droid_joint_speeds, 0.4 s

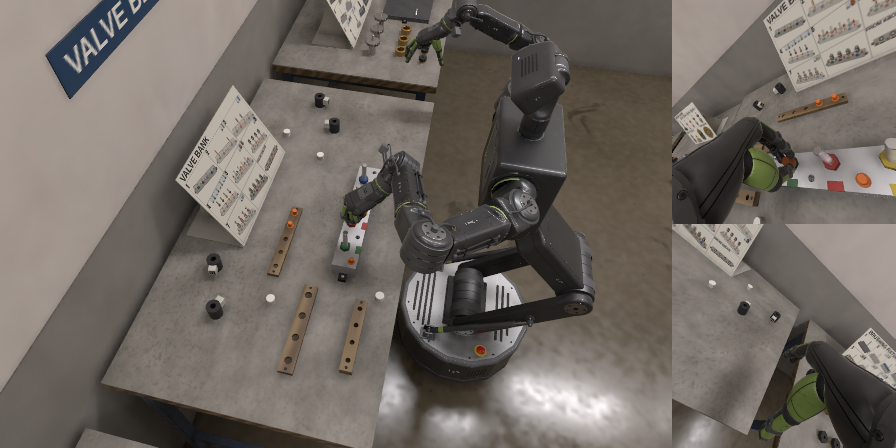R joints 106 105 -76 118 -88 82 -167, 334 -472 219, -1 0 -100, 100 0 -1, 96, tips 15 -12 123, 23 106 124, 6 106 125, -10 40 66, -21 39 60. L joints 120 48 -114 131 65 -89 109, 432 207 143, 6 4 -100, -89 -45 -7, 5, tips 15 -36 123, 24 -54 125, 6 -56 125, -10 -43 56, -22 -42 51. Torso joints 350. Base. Camera 281 1034 1212, 15 -59 -80, -97 -24 -1

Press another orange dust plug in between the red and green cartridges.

[0.00, 0.00, 0.00, 0.00, 0.00, 0.00, 0.00, 0.00, 0.000, 0.000, 0.000, 0.000, 0.000, 0.000, 0.000, 0.000, 0.000, 0.000, 0.000, 0.000, 0.000, 0.000, 0.000, -0.25, -0.06, -0.19, 0.10, -0.36, 0.06, 0.29, 1.00, 0.000, 0.000, 0.000, 0.000, 0.000, 0.000, 0.000, 0.000, 0.000, 0.000, 0.000, 0.000, 0.000, 0.000, 0.000, 0.001, 0.000, 0.000, 0.000]
